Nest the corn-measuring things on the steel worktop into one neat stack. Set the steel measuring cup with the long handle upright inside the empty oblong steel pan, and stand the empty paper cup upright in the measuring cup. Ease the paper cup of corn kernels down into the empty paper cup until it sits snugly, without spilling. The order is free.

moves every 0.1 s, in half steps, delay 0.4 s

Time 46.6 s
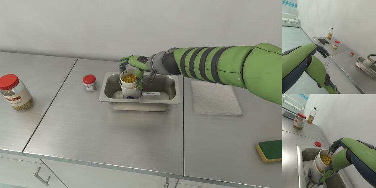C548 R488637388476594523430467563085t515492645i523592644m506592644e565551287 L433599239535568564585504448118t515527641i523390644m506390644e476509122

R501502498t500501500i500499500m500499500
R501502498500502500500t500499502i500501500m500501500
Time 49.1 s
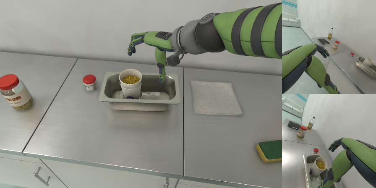C548 R502600367477594523431467564118t515472641i523610644m506610644e578521263 L433599239535568564585504448118t515527641i523390644m506390644e476509123

hold
hold
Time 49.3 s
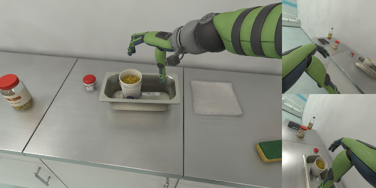C548 R502600367477594523431467564118t515472641i523610644m506610644e578521263 L433599239535568564585504448118t515527641i523390644m506390644e476509123

hold
hold
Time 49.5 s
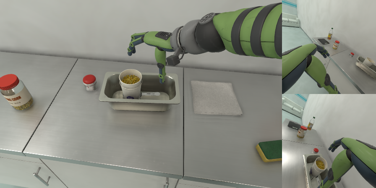C548 R502600367477594523431467564118t515472641i523610644m506610644e578521263 L433599239535568564585504448118t515527641i523390644m506390644e476509123

hold
hold
